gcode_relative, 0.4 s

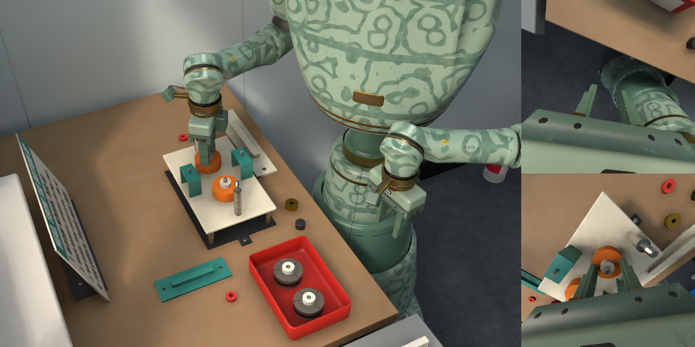R 187 -325 97, 1 -1 -100, -99 -15 -1, 40. L 240 89 69, 2 0 -100, -60 -80 -1, 40. Base. Camera 1163 128 1059, -68 -23 -69, -32 95 0

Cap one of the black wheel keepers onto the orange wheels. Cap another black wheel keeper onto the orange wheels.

T1 G91 G1 X17.5 Y0.7 Z36.4
